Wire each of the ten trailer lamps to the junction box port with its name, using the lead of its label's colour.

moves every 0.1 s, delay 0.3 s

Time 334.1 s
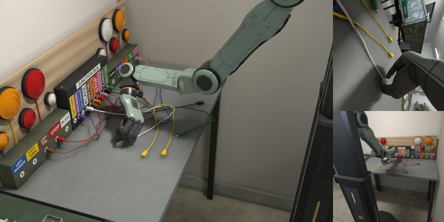C531 R456709540451577459563500423010t519535649i521577650m508553590r487548579e536646545

R500500500t500506500i500497501
hold
Rt500505500i500495500
Rt500505500i501493500
Rt500505500i501493500
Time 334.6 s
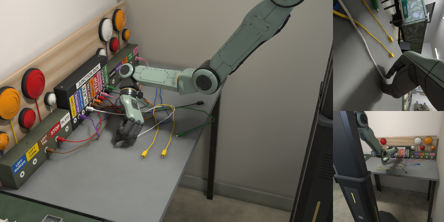C531 R456709540451577459563500423008t520538649i521576650m508553590r487548579e536646545

Rt500504499i500496499
Rt501510496i502490496m500500497r500501498
Rt502517493i503484493m500499496r500500496
Rt502518493i503482493
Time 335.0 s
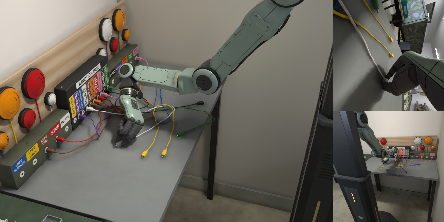C531 R456709540451577459563500423001t519542650i521572651m508553590r487548579e536646545

Rt502518494m500500496r500500497
R500500500m500500496r500500497
Rm500500496r500500497
R500501500m500500496r500501497
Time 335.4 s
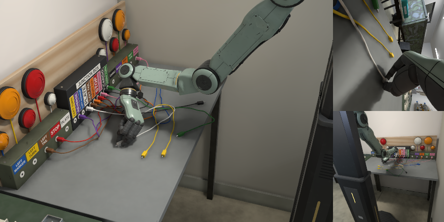C531 R456709540451577459563500423000t519543648i522570650m508552586r487548576e536646545

R500500500m500500496r500501497
R500497500
R500493500m500500497r500501497
R500488500
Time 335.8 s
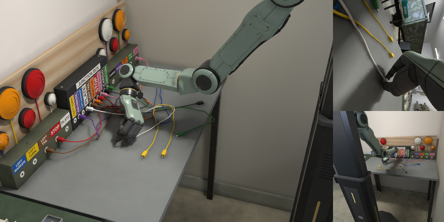C531 R456710540451577459563500423000t519543648i521570650m508552581r487549572e536646545

R500484500m500501498r500501498
R500486500
R500491499m500501499r500502499
R501496499
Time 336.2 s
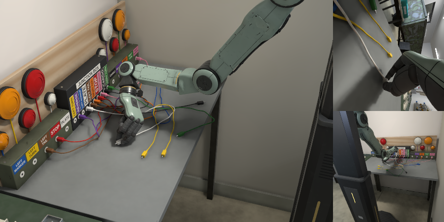C531 R456707540451577459563500423000t519543648i521570650m508552577r487550569e536646545

hold
R500500500
hold
R499499500
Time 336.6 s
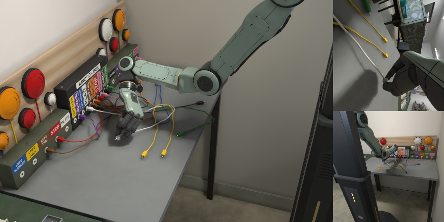C531 R456702540451577459563500423000t519543648i521570650m508554576r487552567e537647545

R496498496500501500500
R492497491500502500500
R485494482500504500500
R477491474500507501500t504518494i503482493
R472489468500509501500
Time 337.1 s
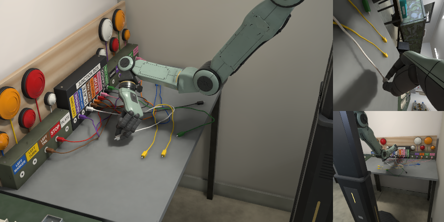C531 R455702539450577460563500422000t519543648i521570650m508554576r487552567e537646544

R469488465500510500500
R468489464500512500500
R468490464499514501500
R469491465499516501500
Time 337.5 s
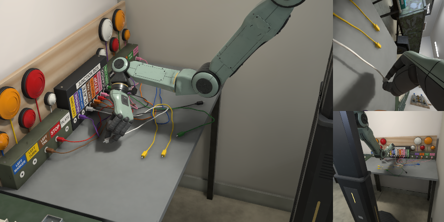C531 R445698529447577465555500417000t520543648i521570650m508554576r487552567e535646540

R471492468500518501500
R473493476500518501500
R475494487500518501500
R478495505499519502500
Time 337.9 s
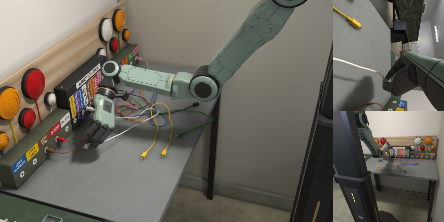C531 R431694515441577476537500407000t520543648i521570650m508554576r487552567e532646533

R481496520499519502500
R484498533500518501500
R487501539500517500500
R490505543500516500500
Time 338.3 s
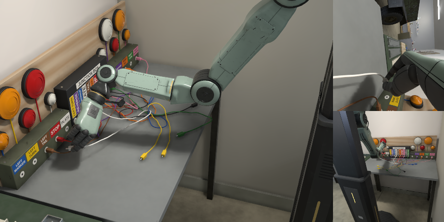C531 R419692510437577493510500401000t520543648i521570650m508554576r487552567e533647529

R493508544500514501500
R496511543501512501500
R500513540501511500500
R500512532500508500500
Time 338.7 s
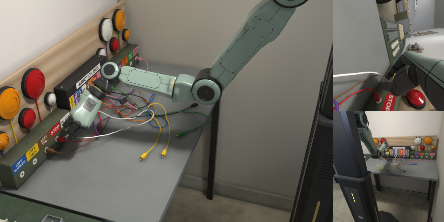C531 R414692527437577509485499401000t520543648i521570650m508554576r487552567e534647532

R498511522500506500500
R496510512
R496508505501501500500
hold
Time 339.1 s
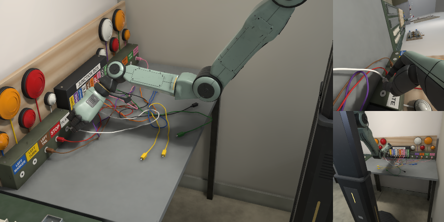C531 R413697545439577519469499405000t520543648i521570650m508554576r487552567e535647536

R500501500
hold
hold
R498500500500499500500
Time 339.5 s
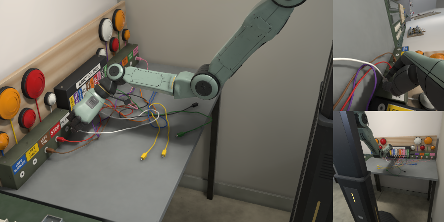C531 R412701548439577521467500406000t520543648i521570650m508554576r487552567e534646537

R495501501500498500500
R494501501500498500500
R494501501500498500500
R495501501
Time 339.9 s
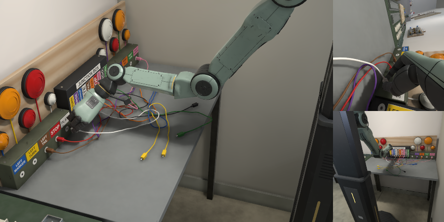C531 R412701549439577521467500406000t520543648i521570650m508554576r487552567e533646538

R496500502
R496499502
R496500502
R496501501
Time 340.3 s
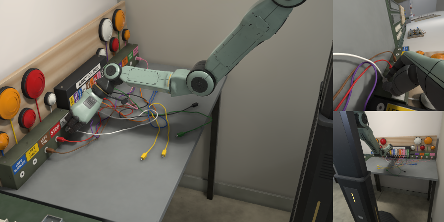C531 R409701549439577519470500405000t520543648i521570650m508554576r487552567e530644539

R496501501
hold
hold
Rt501521493i503480493
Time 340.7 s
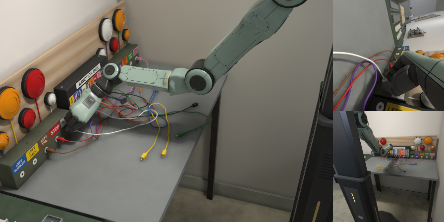C531 R409701549439577519470500405000t521543648i521570650m508554576r487552567e529643540

R496500502t501523492i504478492
R495501502
R494501502i504477491
R494501502
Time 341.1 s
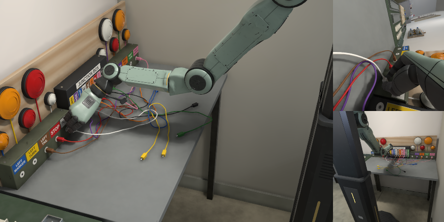C531 R408701549439577519470500405000t521544648i521570650m508554576r487552567e528643540

R493500502
R492500503
hold
R492501504
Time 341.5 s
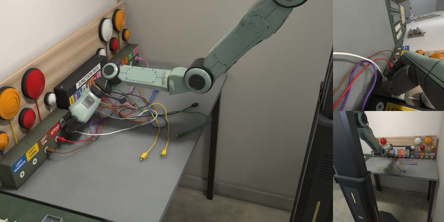C531 R408701549439577519470500405000t522544648i521571650m508554576r487552567e528642540

R491501504
hold
R493501503
R493501503t499522492
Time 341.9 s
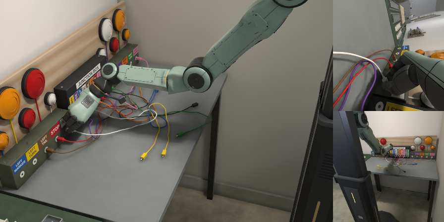C531 R407701550439577519470500405000t522544648i521571650m508554576r487552567e527641540

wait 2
R498500501t498517494i503481493
R502500499t498511497i502487496
R502500499t500504499i501495499
R501499500t502500500i500501500
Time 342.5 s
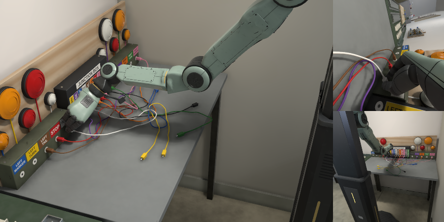C531 R407701550439577519470500405000t522544648i521571650m508554576r487552567e526641541

R501498500
R501497500t501500499
R501495499t501500499i500500499
R502493499t500498499i500502499
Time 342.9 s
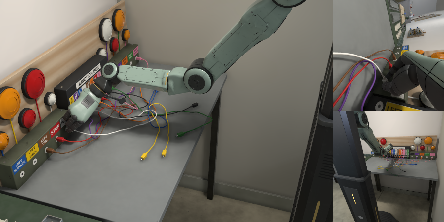C531 R407701550439577520470500405002t521542649i521572651m508554576r487552567e528642540

R504492499
R506493499t499497500m500499503r500498503
R511490497t498495501i499503501m500500505r500497507
R516486495500501499500m500497507r500497508
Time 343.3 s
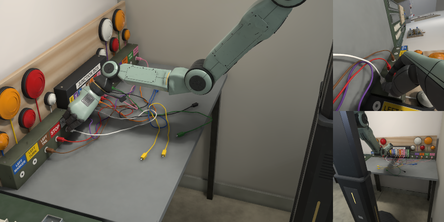C531 R408699549439577520470500405003t522541648i521573650m508554576r487552567e529643540

R522486493499503498500m500499508r500498507
R524488493499505496500m500501505r500499505
R522493494498508494500m499502504r500500504
R519497495497511492500m499500503
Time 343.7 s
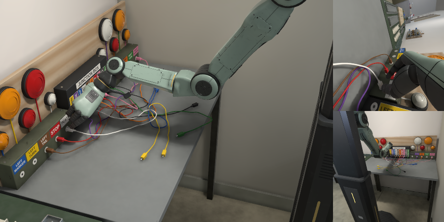C531 R414693548440577520468500405009t520536649i521577651m508551582r487549575e534646538

R517501496496512491500m500500503
R516502497496512491500m500500502
R516501497496512492500
R516501497495513492500
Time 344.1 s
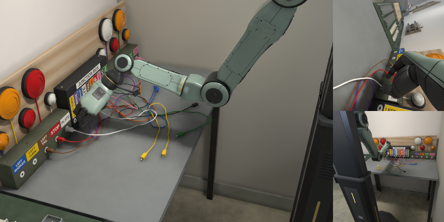C531 R424691545450583524456500410010t520536649i520577651m508552588r487548580e542651534

R516502497494513492500
R516502497494512492500
R516502497494512492500
R516500498494512493500
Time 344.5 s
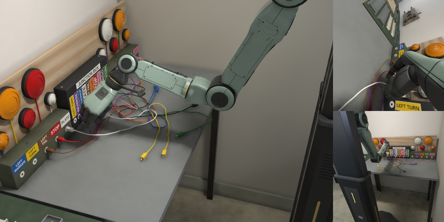C531 R431692543466590526439500420010t520536649i520577651m508552589r487549580e546654531

R516501498493512493500
R516502498493512493500
R516502498493512494500
R517501498492512494500
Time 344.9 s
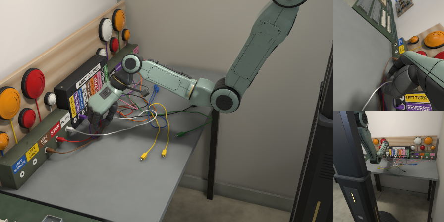C531 R439693542480596521426500433010t520536649i520577651m508552589r487549580e550655530

R517501498492512494500
R516501499492513495500
R517502499492513495500
R518502499491512495500
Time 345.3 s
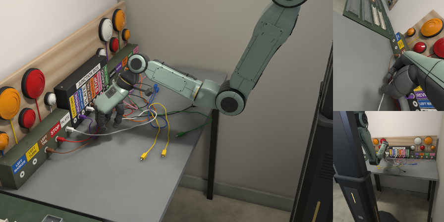C531 R447694540492599512415500448010t520536649i520577651m508552589r487549580e554657529

R517502499491512496500
R517502499491512497500
R518502499491512497500
R518502498491512497500
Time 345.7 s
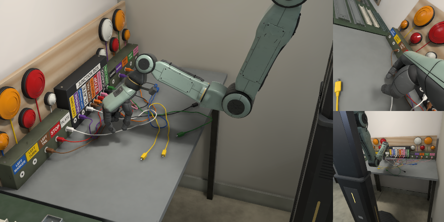C531 R455694539500600499406500466010t520536649i520577651m508552589r487549580e559659528

R518503498491512498500
R518503499491512498500
R518503499490512499500
R518503499490512499500
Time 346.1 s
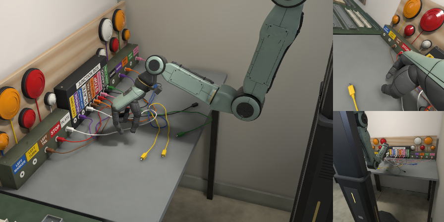C531 R463695537502599485401499484010t520536649i520577651m508552589r487549580e567660526

R519504499490512499500
R519505499491512500500
R519505499491512501500
R519505498490512501500
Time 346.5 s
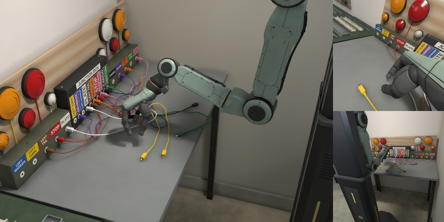C531 R471696536499595470400500503010t520536649i520577651m508552589r487549580e577662523

R517504498491511501500
R514504499493509501500
R510503499495507501500
R506502499497504501500
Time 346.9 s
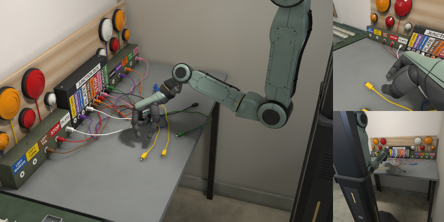C531 R479698534490590457402500521010t520536649i520577651m508552589r487549580e588662517

R503501500
hold
R500500500
hold
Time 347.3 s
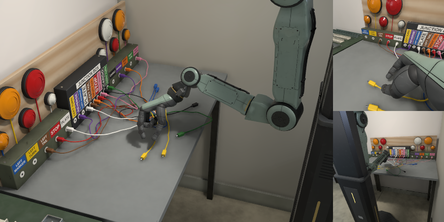C531 R482699534485587452404499530010t520536649i520577651m508552589r487549580e595662513

R500500499
R499502496500501500500
R498505491
R496509483499501500500
R494512478
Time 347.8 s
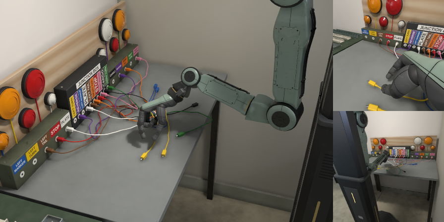C531 R482699533485587452405499530010t520536649i520577651m508552589r487549580e595662513

R495513478499501500500
R496513482
R497512489499501500500
R498510495
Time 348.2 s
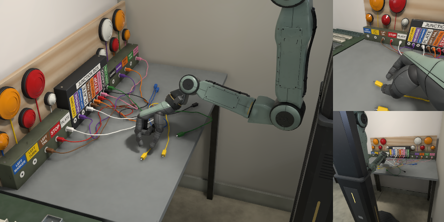C531 R480703526484586452405500531010t520536649i520577651m508552589r487549580e597661513

R500508498
R500504499
R500502499
hold
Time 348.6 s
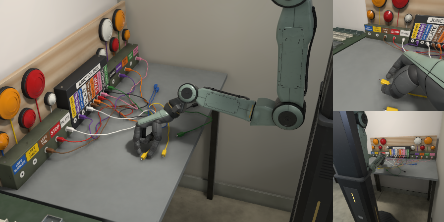C531 R479709522484586451405500532010t520536649i520577651m508552589r487549580e599661514

R500500500
Rt499502500i500496500
Rt499505500i501493500
Rt499505500i501493500
Rt500505500i501493500
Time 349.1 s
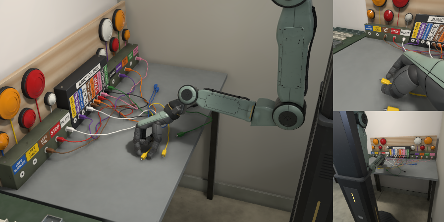C531 R479709521484586451405500532010t520536649i520577651m508552589r487549580e599661514

Rt500505500i501493500
Rt500505499i501494498
R500501500t501511496i502488495m500500497r500500497
Rt502516494i503484493m500500496r500500496
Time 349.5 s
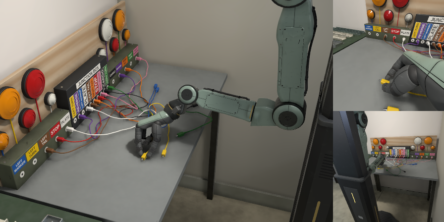C531 R479709521484586451405500532002t520540649i521570651m508552589r487549580e599661514

Rt501514495i502487495
Rt501508498i501493498m500500496r500500497
R500501500m500500496r500500497
Rm500500496r500500497
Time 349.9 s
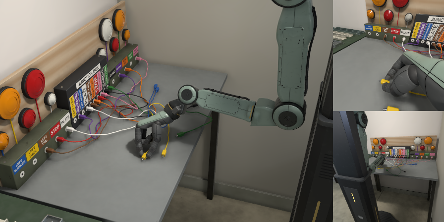C531 R479709521484586451405500532001t520541649i522568650m508553586r487549576e599661514

Ri501491497m500500496r500501497
R500498500t501510497i502489496m500500496r500501497
R500493500t501512496i502487495r500501497
R499487500t501508498i501492498m500500497r500501497
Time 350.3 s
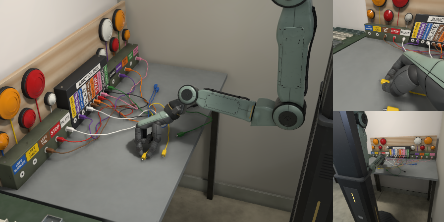C531 R479709521484586451405500532001t520541649i522569651m508553581r487549573e599661514

R500484500m500501497r500501497
R500486500r500501498
R500490500i501492497r500501499
hold
